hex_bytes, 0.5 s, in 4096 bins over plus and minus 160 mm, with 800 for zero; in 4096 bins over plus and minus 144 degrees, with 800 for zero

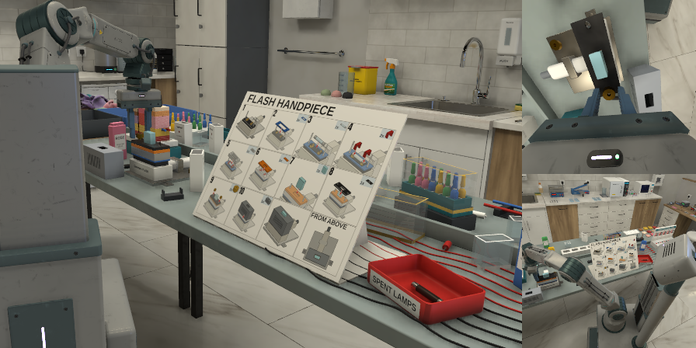R -330 269 1442, 0 100 -1, -87 -1 -50, 32. Base. Camera 384, 1 25 97, 100 -2 0

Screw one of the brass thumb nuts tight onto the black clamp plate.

8008017FA8047FF46EB4B800800800
